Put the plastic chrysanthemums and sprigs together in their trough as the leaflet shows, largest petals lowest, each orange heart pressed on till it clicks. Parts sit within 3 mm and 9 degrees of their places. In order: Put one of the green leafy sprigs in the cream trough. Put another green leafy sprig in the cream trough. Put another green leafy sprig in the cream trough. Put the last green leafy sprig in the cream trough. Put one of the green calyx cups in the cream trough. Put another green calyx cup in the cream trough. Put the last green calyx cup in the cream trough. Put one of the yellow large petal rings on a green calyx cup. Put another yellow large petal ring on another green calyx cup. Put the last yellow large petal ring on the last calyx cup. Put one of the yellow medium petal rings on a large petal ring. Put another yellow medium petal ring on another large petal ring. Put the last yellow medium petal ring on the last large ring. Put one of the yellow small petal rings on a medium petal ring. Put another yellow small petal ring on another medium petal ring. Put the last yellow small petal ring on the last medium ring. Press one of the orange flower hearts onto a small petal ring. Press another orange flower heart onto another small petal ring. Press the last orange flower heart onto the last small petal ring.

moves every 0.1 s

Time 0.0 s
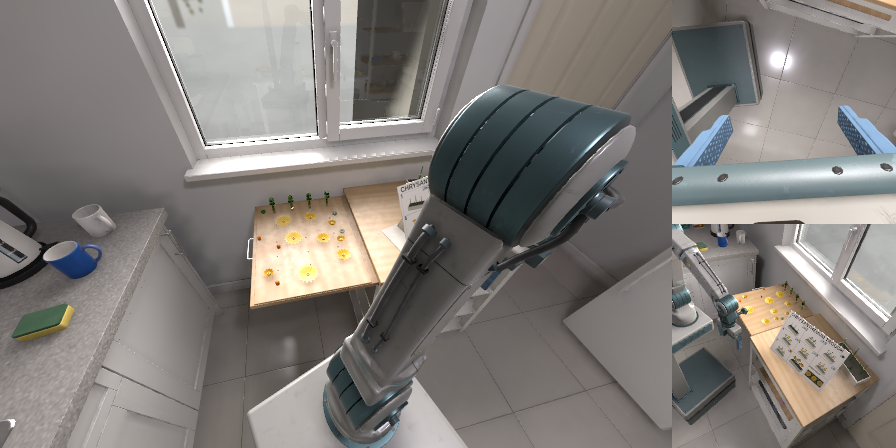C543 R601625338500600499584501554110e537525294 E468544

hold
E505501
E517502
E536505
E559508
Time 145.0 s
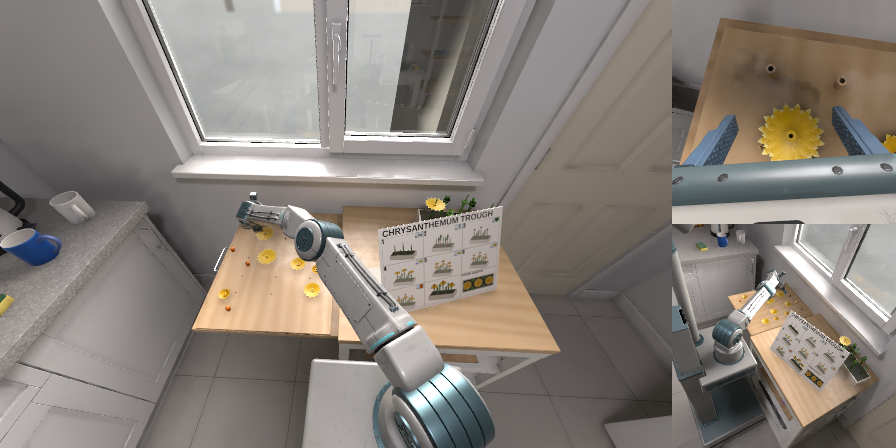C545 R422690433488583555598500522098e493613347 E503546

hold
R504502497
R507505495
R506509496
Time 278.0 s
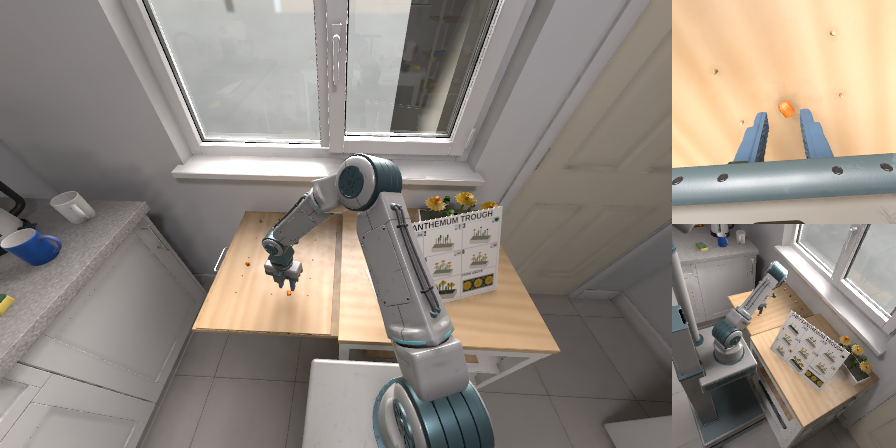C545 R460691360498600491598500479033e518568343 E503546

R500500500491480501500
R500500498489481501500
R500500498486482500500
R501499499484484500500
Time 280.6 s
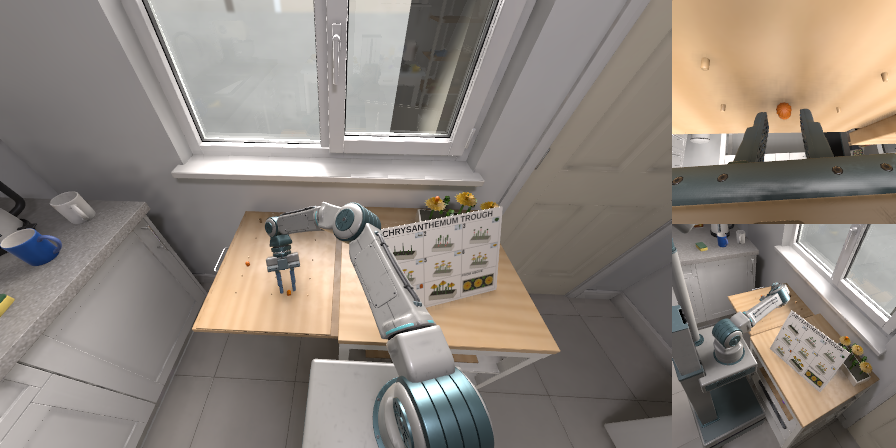C545 R460696358515572432598500522033e516610357 E503546

R500505500
hold
hold
R501500500500500500468
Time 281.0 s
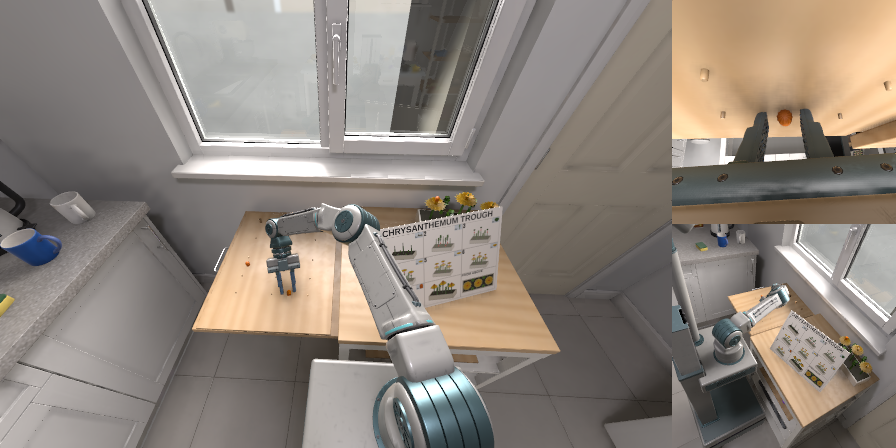C545 R460698358515572432598500522033e516611357 E503546

hold
hold
hold
hold
hold
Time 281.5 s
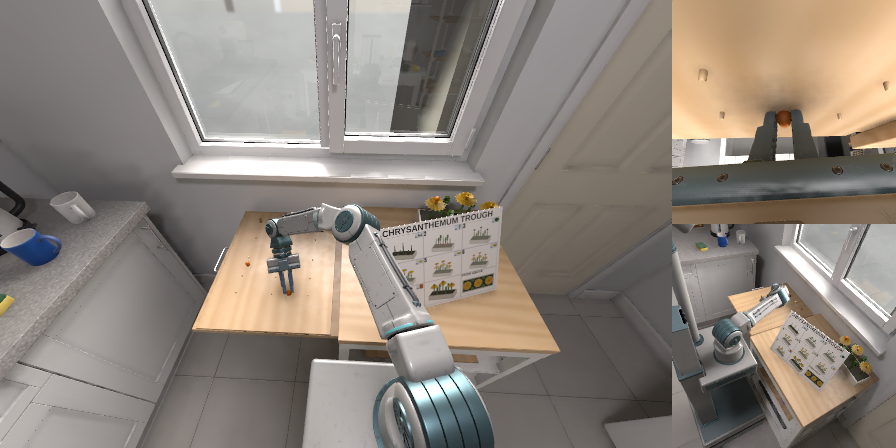C545 R460698358515572432598500522015e516611357 E503546

R500490500
R500480500501500500500e508488501
R500475504504502501500e512480501
R500477509508504502500e512473500
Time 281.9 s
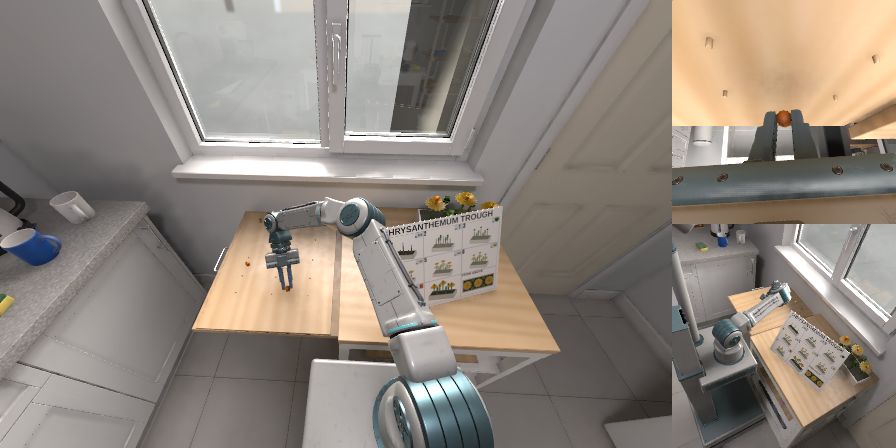C545 R460691359513575435598500520015e518606357 E503546

R499484516513506502500
R499492520517507503500
R500498523520508503500
R500500525521508502500
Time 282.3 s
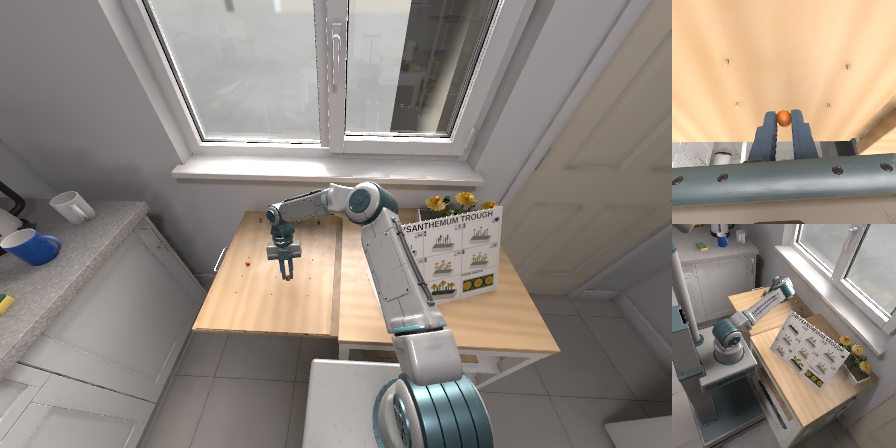C545 R460688368504589454600500510015e523593356 E503546

R500500525521508501500
R500501525520509501500
R500500525521509501500
R501500525521508500500e496477490
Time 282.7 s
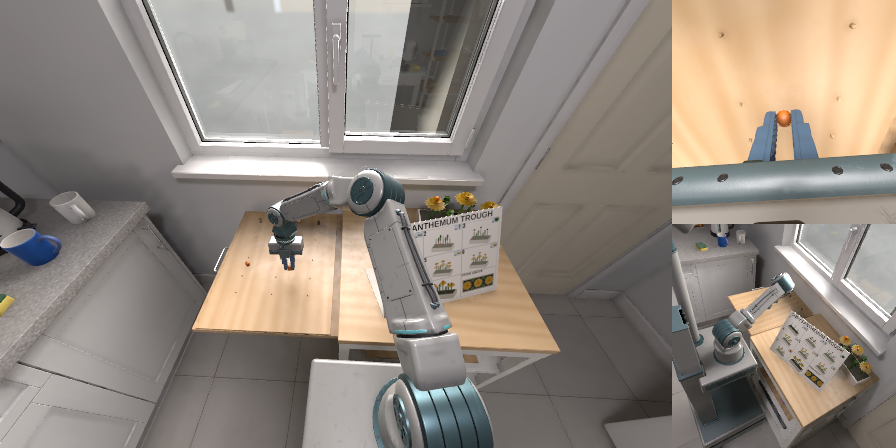C545 R459688379499598483600500497015e524582352 E503546

R501500525521508499500
R502501525521508498500
R501500525521508498500
R502499524520508497500
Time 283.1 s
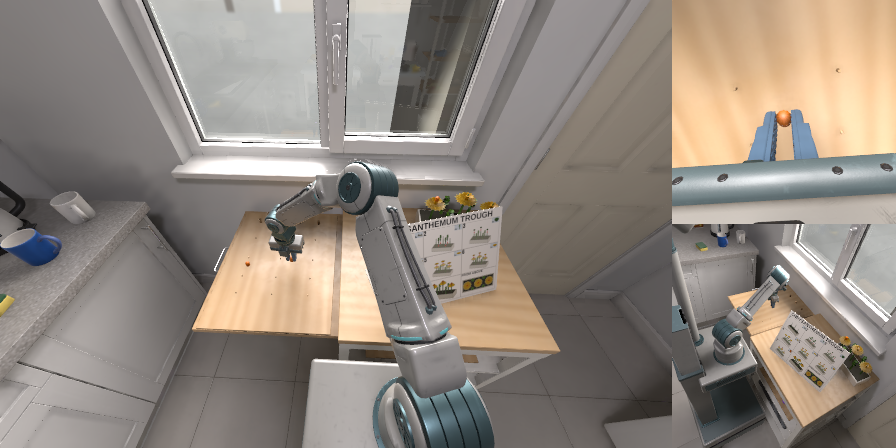C545 R460688389502599512599500486015e518574347 E503546

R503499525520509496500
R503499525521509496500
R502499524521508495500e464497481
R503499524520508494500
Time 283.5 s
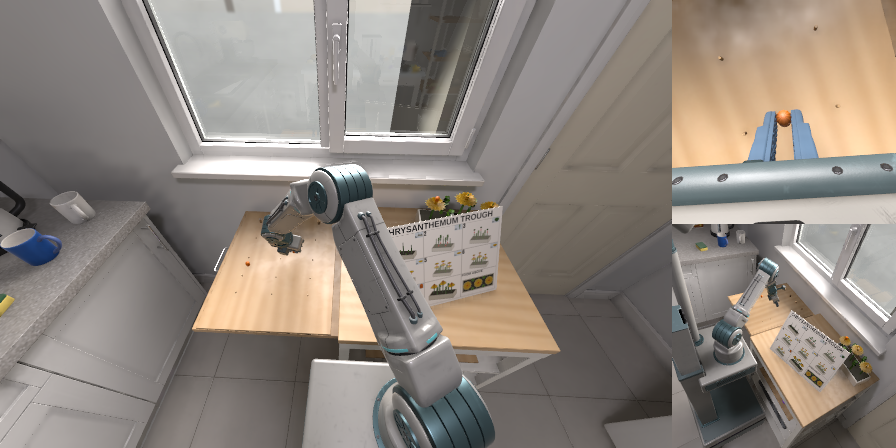C545 R461688399511591539596500474015e505570339 E503546

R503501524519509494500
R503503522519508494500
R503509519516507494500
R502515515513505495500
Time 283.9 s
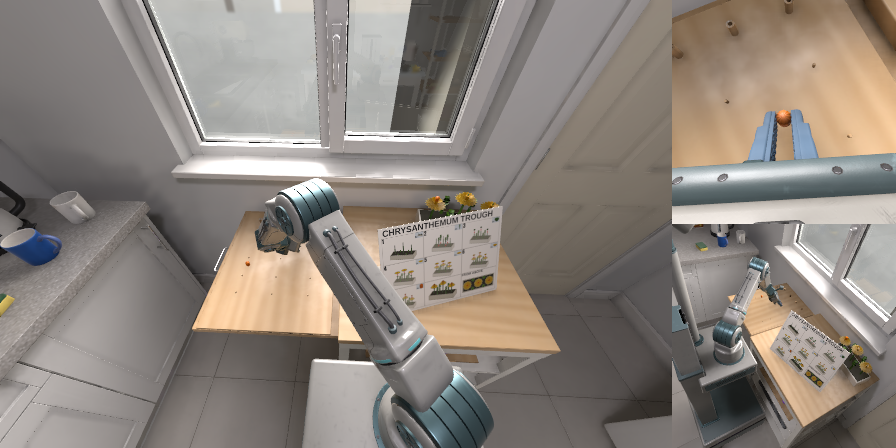C545 R462691408523578558593500463015e490575334 E503546

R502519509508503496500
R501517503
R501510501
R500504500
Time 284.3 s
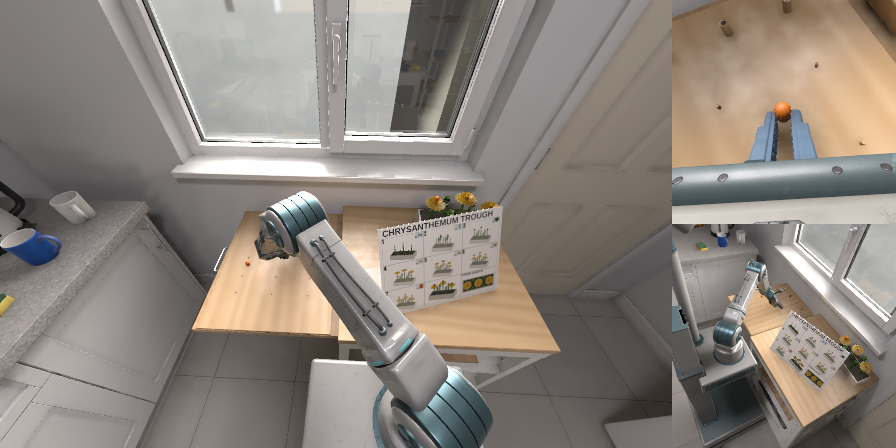C545 R462697409525575562592500462013e485582333 E503546

hold
hold
hold
R500500497498499501507
R500500493496498502500
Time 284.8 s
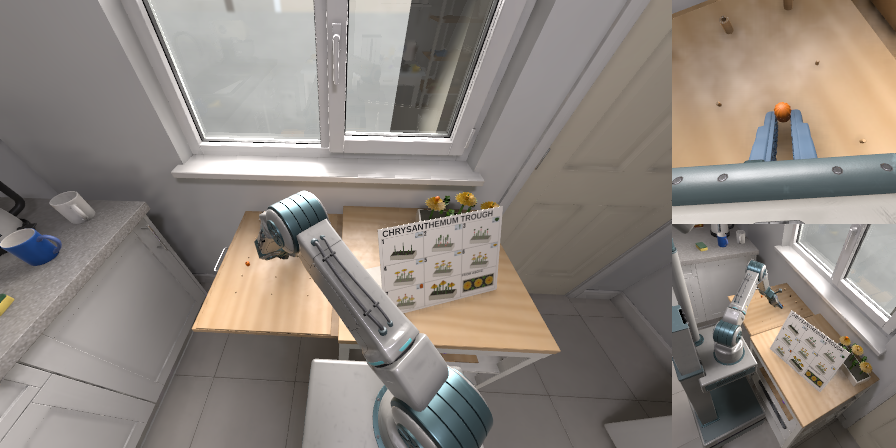C545 R462697408524576560593500463013e485582333 E503546

R500500489492496503500
R500500486489494504500
R500501483487492505500
R500500481486492505500
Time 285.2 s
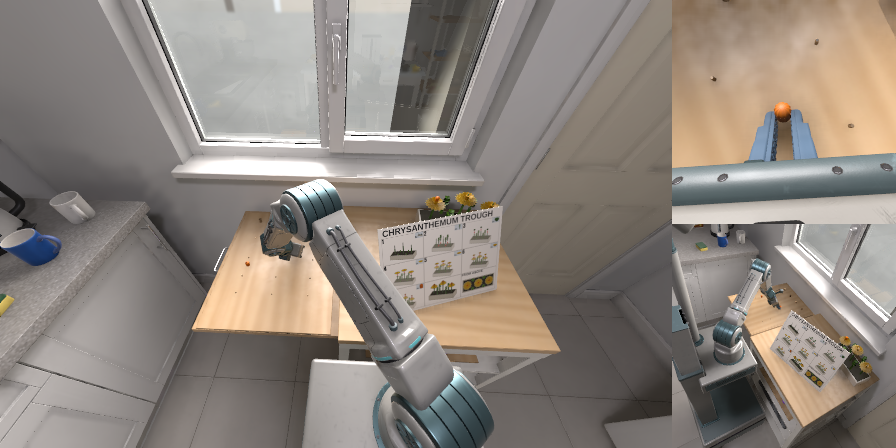C545 R462697402514586549596500472014e492577335 E503546

R499500481485492504500
R499501481485491503500
R499501481485491503500
R499500480485492503500
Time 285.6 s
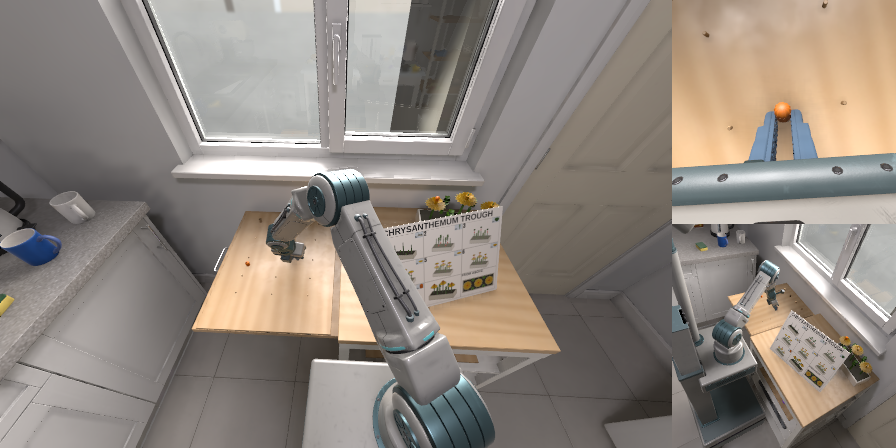C545 R461697394505595531599500484014e504574341 E503546

R500500481485492502500
R500501481484491502500
R499501481484491502500
R499500481485492501500
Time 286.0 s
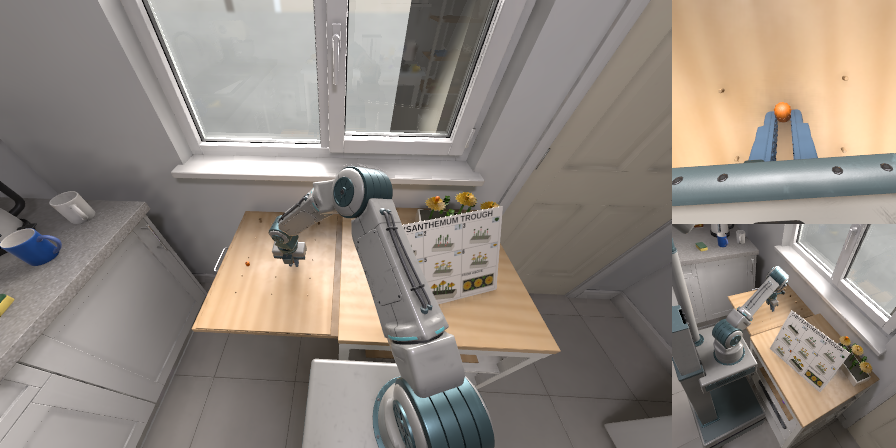C545 R461697386500599510600500496014e516576347 E503546

R499500481485492500500
R499501480484492500500e516519513
R499500481484492500500e515520512
R499500481485492499500
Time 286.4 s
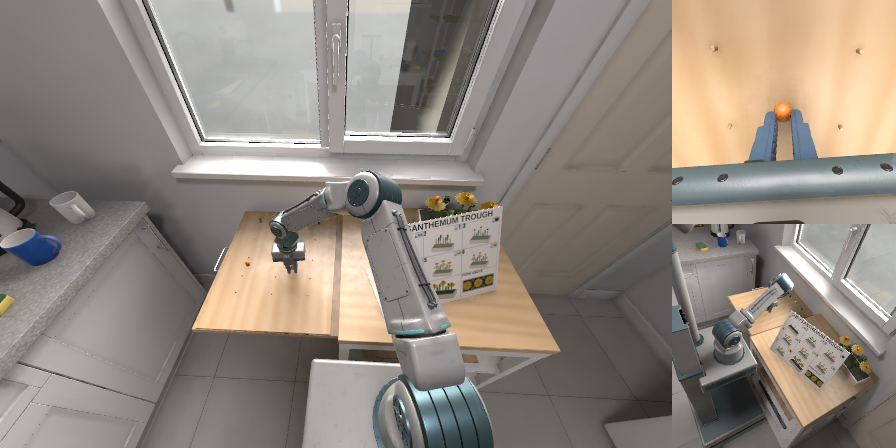C545 R461697379500600491600500506014e522583352 E503546

R498500480485491499500
R499501481485491498500
R499500481485492498500
R499500481485492497500
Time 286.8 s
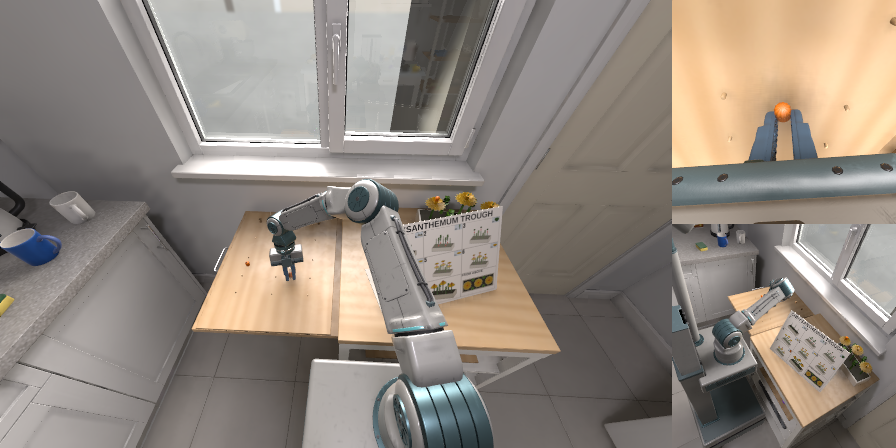C545 R460696370506594467598501520014e523591355 E503546

R499500482486492497500
R499500484488493497500
R499500488491495497500
R499500491494496498500
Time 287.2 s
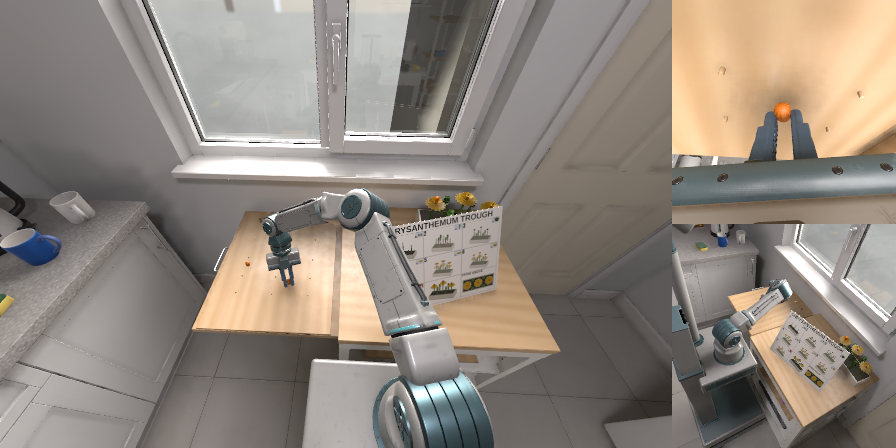C545 R460697365513588455596500528014e519598356 E503546

R500500496497498499500
hold
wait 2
R500501500
R500504500
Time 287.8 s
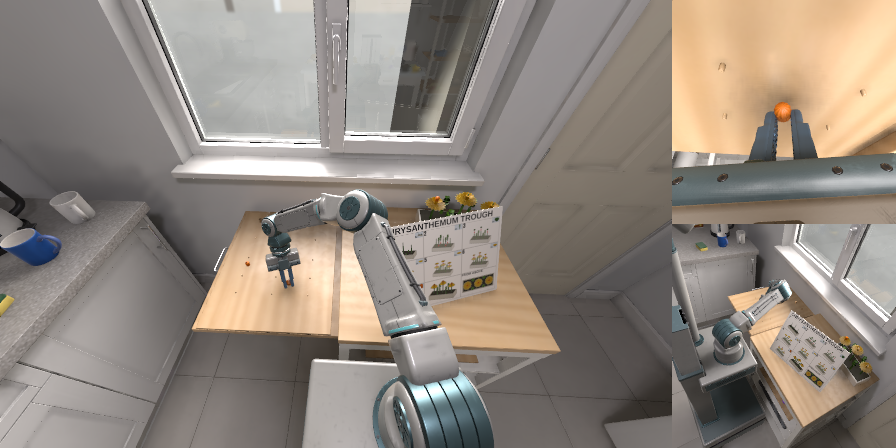C545 R460697364515587453595500530014e518599356 E503546

R500506500500500500521
hold
hold
hold
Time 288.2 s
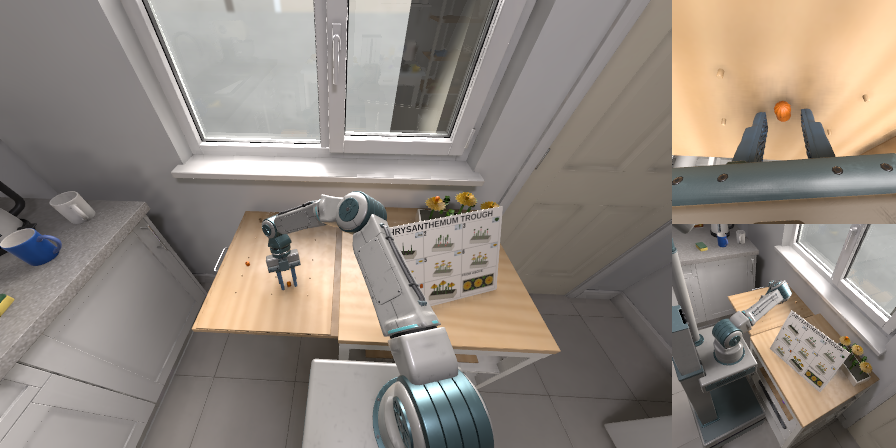C545 R460698364515587453595500530035e518600356 E503546

hold
hold
R500499501496500499500
R499498503492500498500
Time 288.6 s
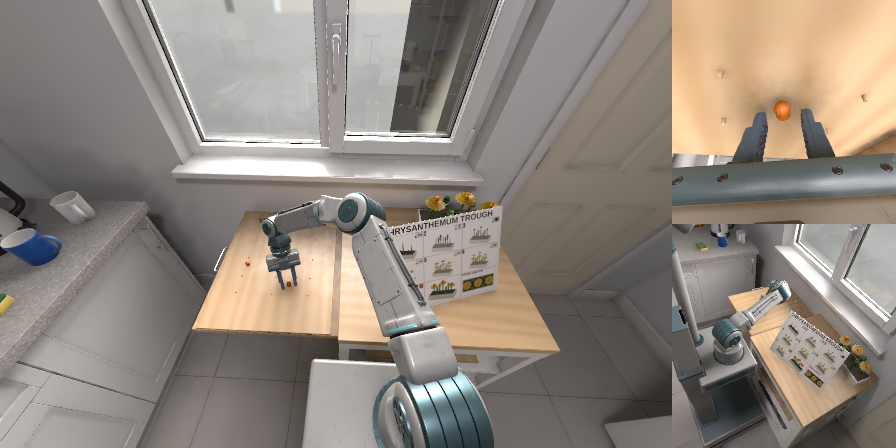C545 R460698364515586451595500530035e517601356 E503546

R497499506488500496500
R497499506487499496500
R497500505488499496500
R498500504490500497500
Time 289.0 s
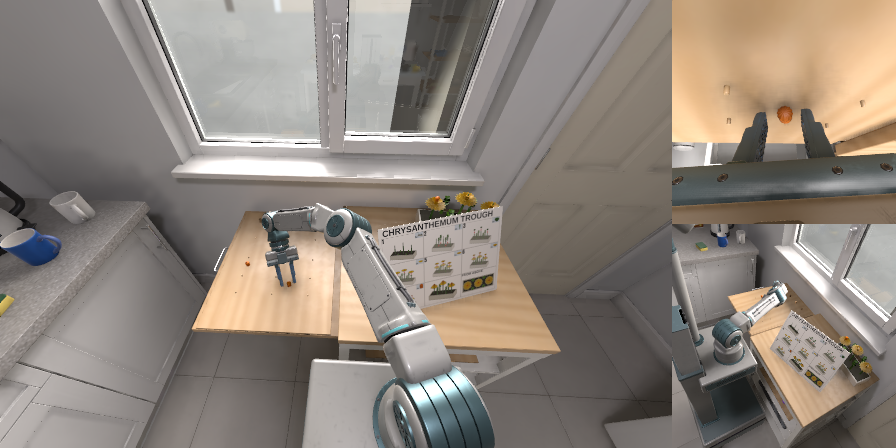C545 R459698366520574436595500530035e510613355 E503546

R499501502
R500501501498500499500
hold
hold
